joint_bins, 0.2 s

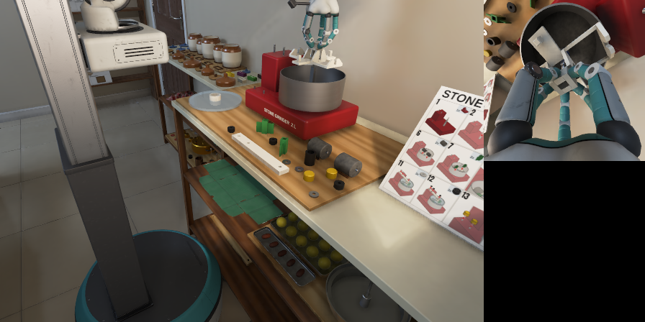R joints 13 42 78 0 62 -12, 677 -138 1143, -2 1 -100, 100 -1 -2, 28, tips 0 -23 146, 23 -8 146, 12 18 145, -12 18 145, -22 -8 146. Torso joints 854. Base. Camera -114 -933 1347, 45 72 -53, 85 -52 0

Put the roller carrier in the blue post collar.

128 135 131 128 119 128 21 128 128 128 128 128 128 128 128 128 128 128 128 128 128 128 128 128 128 128
